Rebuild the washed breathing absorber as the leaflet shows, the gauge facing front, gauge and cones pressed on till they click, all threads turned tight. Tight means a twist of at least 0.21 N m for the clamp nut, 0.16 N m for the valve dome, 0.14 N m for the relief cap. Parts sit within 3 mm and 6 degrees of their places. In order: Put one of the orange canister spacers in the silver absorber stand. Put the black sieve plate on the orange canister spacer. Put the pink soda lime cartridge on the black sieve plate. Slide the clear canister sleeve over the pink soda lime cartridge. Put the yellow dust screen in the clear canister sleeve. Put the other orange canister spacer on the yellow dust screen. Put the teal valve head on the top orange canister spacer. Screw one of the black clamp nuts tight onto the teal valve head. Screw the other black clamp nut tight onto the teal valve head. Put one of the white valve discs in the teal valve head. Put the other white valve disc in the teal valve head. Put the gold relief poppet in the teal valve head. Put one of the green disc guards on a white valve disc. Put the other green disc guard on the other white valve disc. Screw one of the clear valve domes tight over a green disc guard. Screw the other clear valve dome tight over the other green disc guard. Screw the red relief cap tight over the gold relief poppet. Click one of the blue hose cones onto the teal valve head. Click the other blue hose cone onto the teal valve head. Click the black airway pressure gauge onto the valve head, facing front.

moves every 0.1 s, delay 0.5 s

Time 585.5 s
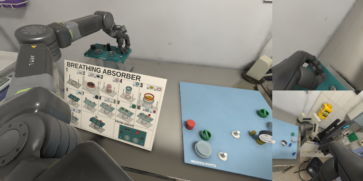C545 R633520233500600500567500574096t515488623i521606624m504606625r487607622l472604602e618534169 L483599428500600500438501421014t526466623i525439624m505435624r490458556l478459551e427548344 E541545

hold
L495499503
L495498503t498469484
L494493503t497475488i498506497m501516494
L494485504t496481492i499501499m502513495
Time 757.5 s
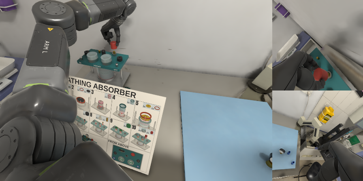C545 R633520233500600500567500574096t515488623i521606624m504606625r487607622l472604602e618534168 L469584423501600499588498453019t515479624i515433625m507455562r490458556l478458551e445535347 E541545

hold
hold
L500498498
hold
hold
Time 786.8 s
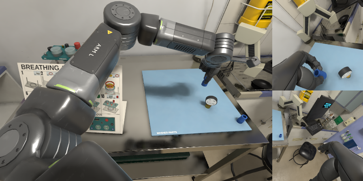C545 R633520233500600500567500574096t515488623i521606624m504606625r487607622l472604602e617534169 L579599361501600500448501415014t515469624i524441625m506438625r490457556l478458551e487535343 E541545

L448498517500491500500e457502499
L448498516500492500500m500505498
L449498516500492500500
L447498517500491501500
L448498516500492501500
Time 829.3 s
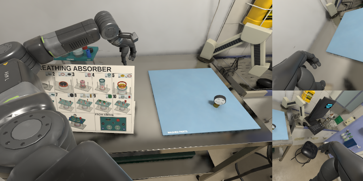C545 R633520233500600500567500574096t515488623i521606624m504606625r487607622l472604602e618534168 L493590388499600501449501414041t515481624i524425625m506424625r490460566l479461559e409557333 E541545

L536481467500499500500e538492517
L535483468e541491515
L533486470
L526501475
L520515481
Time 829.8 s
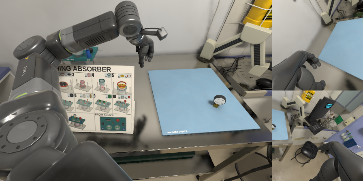C545 R633520233500600500567500574096t515488623i521606624m504606625r487607622l472604602e618534168 L512580369500600501450501413041t515481624i524425625m506424625r490460566l479461559e423556342 E541545

L510521490
L502518496
L499510500
hold
L499500500500499500500
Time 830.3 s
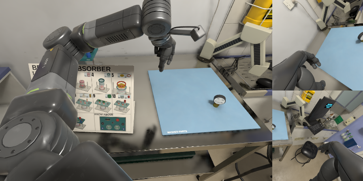C545 R633520233500600500567500574096t515488623i521606624m504606625r487607622l472604602e617534169 L529576354499600502451501413041t515481624i524425625m506424625r490460566l479461559e442552349 E541545

hold
L499499500500500500500
L499499500
hold
hold
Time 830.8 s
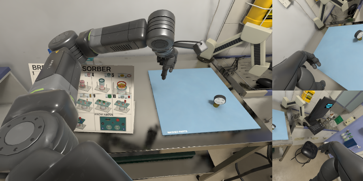C545 R633520233500600500567500574096t515488623i521606624m504606625r487607622l472604602e618534169 L531582352499600501451501413041t515481624i524425625m506424625r490460566l479461559e445555350 E541545

L498499500
hold
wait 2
Le498496500
Re500499500 Le496488499
Le494482498
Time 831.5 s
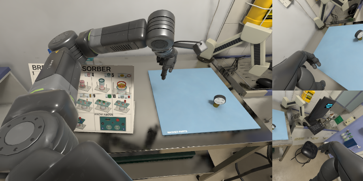C545 R633520233500600500567500574096t515488623i521606624m504606625r487607622l472604602e618534169 L531582352499600501451501413041t515481624i524425625m506424625r490460566l479461559e445555350 E541545

Le495484498
Le495485498
hold
hold
L499500500
hold
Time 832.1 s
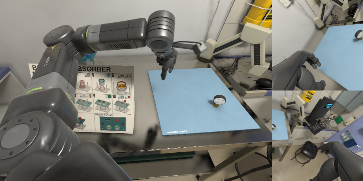C545 R633520233500600500567500574096t515488623i521606624m504606625r487607622l472604602e618534169 L531582352499600501451501413041t515481624i524425625m506424625r490460566l479461559e443551349 E541545

hold
B501501500
B508507500
B519517500
B528525500
B529526500
B522519500
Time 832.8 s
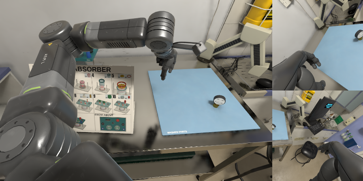C545 R633521233500600500567500574096t515488623i521606624m504606625r487607622l472604602e618535168 L530583352499600501451501413041t515481624i524425625m506424625r490460566l479461559e442548349 E541545

B510508500
hold
hold
hold
hold
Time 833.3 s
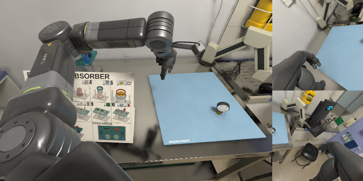C545 R633521234500600500567500574096t515488623i521606624m504606625r487607622l472604602e618534170 L530583353499600501451501413041t515481624i524425625m506424625r490460566l479461559e442548349 E541545

hold
hold
hold
hold
hold
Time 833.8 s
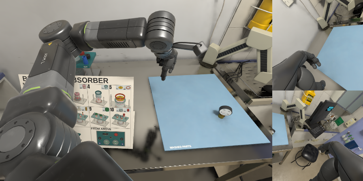C544 R633521232500600501567499574096t515488623i521606624m504606625r487607622l472604602e617535170 L530582352499600502451502413041t515481624i524425625m506424625r490460566l479461559e442548351 E541545

hold
L502491500
R499499502 L507486500
L522493497
L536506492
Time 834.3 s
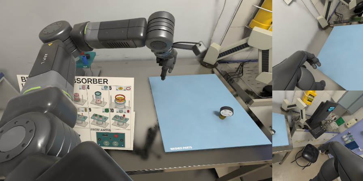C545 R633521233500600500567500574096t515488623i521606624m504606625r487607622l472604602e618535168 L530583352499600501451501413041t515481624i524425625m506424625r490460566l479461559e442548348 E541545

L544514490
L546516490
L547518490e548502499
L545518490500499499500
L544517490
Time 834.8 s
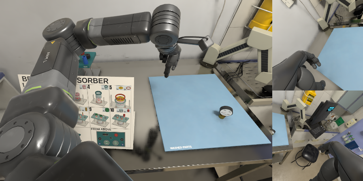C545 R633520233500600500567500574096t515488623i521606624m504606625r487607622l472604602e618535168 L535579351500600501451501413041t515481624i524425625m506424625r490460566l479461559e448546349 E541545

L544517490500500499500
L545517490
L545517490e544506485
L544517490500500499500
L544516490
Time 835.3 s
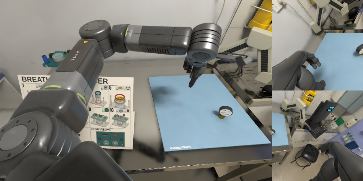C545 R633521233500600500567500574096t515488623i521606624m504606625r487607622l472604602e617535168 L560589346499600501452500412041t515481624i524425625m506424625r490460566l479461559e473548350 E541545

L543516491
L540517492
L531521493
L520525495
L509523499e511510491
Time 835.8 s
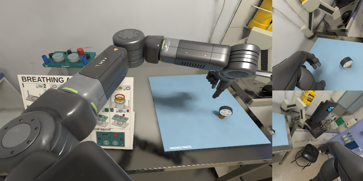C545 R633521233500600500567500574096t515488623i521606624m504606625r487607622l472604602e617535168 L585599340499600500452500412041t515481624i524425625m506424625r490460566l479461559e497552342 E541545

L502518500
L499508500
hold
hold
hold
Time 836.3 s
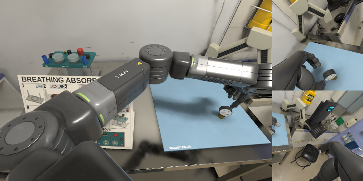C545 R633521233500600500567500574096t515488623i521606624m504606625r487607622l472604602e617535169 L604610336499600500452500412041t515481624i524425625m506424625r490460566l479461559e513559331 E541545

L498505501500499499500t500496500i499505500m500504500
L498511502499498499500
L498515502m500504500
L498515500t500497500i500504500m500504500
L498514500t500497500i500504500m500504500
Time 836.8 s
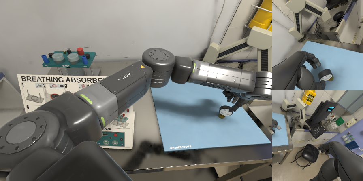C545 R633520233500600500567500574096t515488623i521606624m504606625r487607622l472604602e617534169 L605615335500600500452500412041t515481624i524425625m506424625r490460566l479461559e515560330 E541545

L498511500i500504500m501504500
L499506500t500497500i500504500m501504500
Lt500497500i500504500m500504500
Lt500497500i500504500m500504500
Lt500497500i500504500m500504500
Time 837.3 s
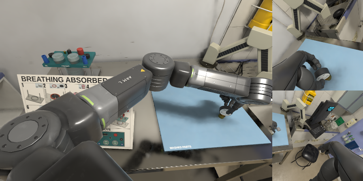C545 R633520233500600500567500574096t515488623i521606624m504606625r487607622l472604602e617534169 L605622336500600499454500411031t515477624i523431625m506430625r490460566l479461559e514564330 E541545

Lt500497500i500505500m500504500
Lt500497500i500505500m500504500
Lt500496500i500505500m500504500
Lt500501500i501500500m500505500
Lt500497499i500502499m500501499
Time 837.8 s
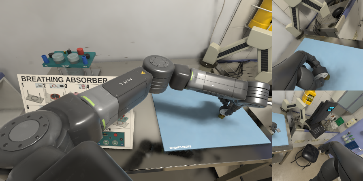C545 R633520233500600500567500574096t515488623i521606624m504606625r487607622l472604602e617534169 L605624336500600500454500411021t515473624i523437625m506436625r490460566l479461559e515566329 E541545

Lt501491498i499505498m499503498r500499498l500499499
Lt501485496i498507497m499504497r500500497l501500497
Lm499505498
Lt501486496i499508498m500506498r500500497l501500497
Lr500500497
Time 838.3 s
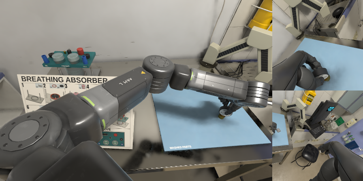C545 R633520233500600500567500574096t515488623i521606624m504606625r487607622l472604602e617534169 L605624336501600500454500411016t515472624i524441626m507441626r490460566l479461559e515566329 E541545

Ll500500498
Lr500500497l500500498
hold
L498494500i498507497r500499497l500499498
L498485500
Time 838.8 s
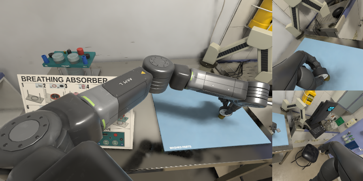C545 R633520233500600500567500574096t515488623i521606624m504606625r487607622l472604602e617534169 L605624336500600500454500411013t515470624i524442625m506441625r490460562l479461556e515566329 E541545

L497472501
L495459502r500499498l500499499e499477504
L488454505e491473509
L479455509500499500500e485476513
L469464515500498500500r499499499l500499499e476482518
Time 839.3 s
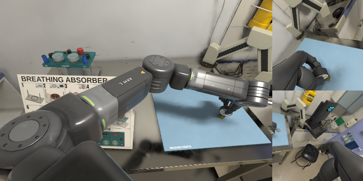C545 R633520233500600500567500574096t515488623i521606624m504606625r487607622l472604602e617534169 L605623336500600500454500411013t515470624i524442625m506441625r490460558l479460553e514566329 E541545

L461474520500498500500e467486521
L456485522499498500500
L454491523499498501500
L454493523500498500500
L453494523500497500500
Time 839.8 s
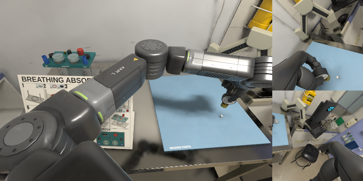C545 R633521233500600500567500574096t515488623i521606624m504606625r487607622l472604602e617535169 L599603339501600500454500411013t515470624i524442625m506441625r490458556l478459551e510556334 E541545

L453495523e458496512
L454495524500498501500
L453495524500497501500
L453495523
L453495523500498500500
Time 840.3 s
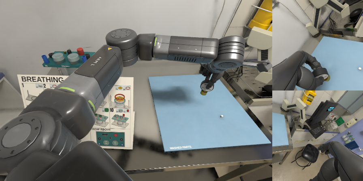C545 R633521233500600500567500574096t515488623i521606624m504606625r487607622l472604602e617534168 L576596351501600500458500409013t515470624i524442625m506441625r490458556l478458551e489552345 E541545

L454495523500497500500e456498499
L454495524
L454494524500498500500
L456496522500498500500
L460500519500498500500
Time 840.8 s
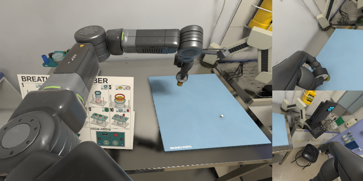C545 R633520233500600500567500574096t515488623i521606624m504606625r487607622l472604602e617534168 L551594365500600500462500407013t515470624i524442625m506441625r490458556l478458551e465551351 E541545

L470506514
L485512507500499500500
L495511502
L499505500
hold
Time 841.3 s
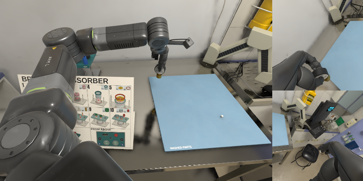C545 R633521233500600500567500574096t515488623i521606624m504606625r487607622l472604602e618535168 L528592377501600500466500406013t515470624i524442625m506441625r490458556l478458551e442552349 E541545

hold
hold
B500504503
B500515511
B499530521
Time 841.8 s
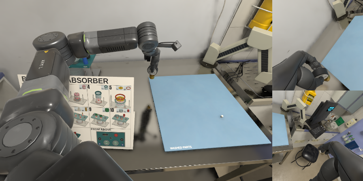C545 R633521233500600500567500574096t515488623i521606624m504606625r487607622l472604602e618535168 L522597380501600500467500406013t515470624i524442625m506441625r490458556l478458551e435554347 E541545

B499541529
B499546532
B498544531
L502498497 B498537526
B499523516
hold
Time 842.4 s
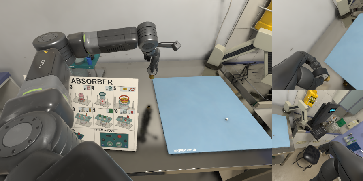C544 R633522233499600501567500574096t515488623i521606624m504606625r487607622l472604602e615535171 L521596381500600501467500406013t515470624i524442625m506441625r490458556l478458551e432555349 E541545

hold
hold
hold
hold
hold
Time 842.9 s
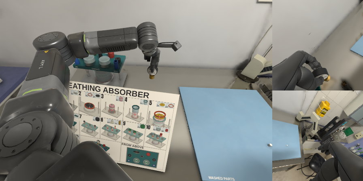C545 R634520232501600499567500574096t515488623i521606624m504606625r487607622l472604602e620535165 L523597379501600499467500405013t515470624i524442625m506441625r490458556l478458551e438554344 E541545

Lt503486496m500506497r500499500
hold
hold
hold
L498489501
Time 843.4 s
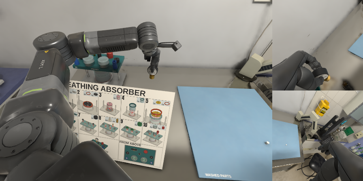C545 R633521233500600500567500574096t515488623i521606624m504606625r487607622l472604602e617535169 L522597381500600500467500406013t515470624i524442625m506441625r490458556l478458551e434555348 E541545

L493480506
L482478519500499500500
L471482530500498500500
L462485536500497500500
L459487535
